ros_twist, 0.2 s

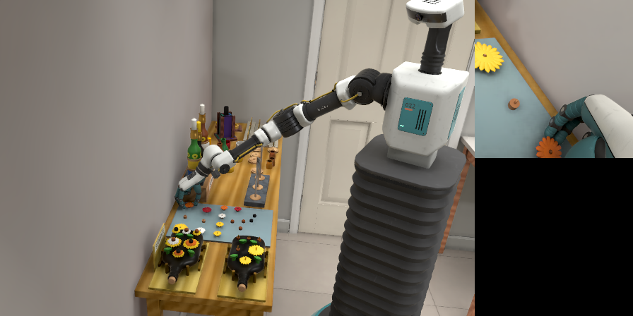R 275 -732 16, 0 0 -100, 77 -63 0, 33, tips 15 23 124, 24 70 125, 6 71 125, -10 40 64, -21 39 57. Base. Camera 1440 233 977, -75 -48 -45, -55 83 4

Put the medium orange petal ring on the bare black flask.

twist: {linear: {x: -0.001, y: -0.001, z: 0.027}, angular: {x: 0.00, y: 0.00, z: 0.00}}
gripper: {position: 0.018}
thumb: {thumb_x: 0.000, thumb_y: 0.000, thumb_z: 0.000}
index: {index_x: -0.004, index_y: -0.011, index_z: -0.003}
middle: {middle_x: 0.000, middle_y: -0.006, middle_z: -0.003}
ring: {ring_x: 0.000, ring_y: 0.000, ring_z: -0.012}
little: {little_x: 0.003, little_y: 0.000, little_z: -0.012}
cmd_vel: {linear: {x: 0.000, y: 0.000}, angular: {z: 0.00}}
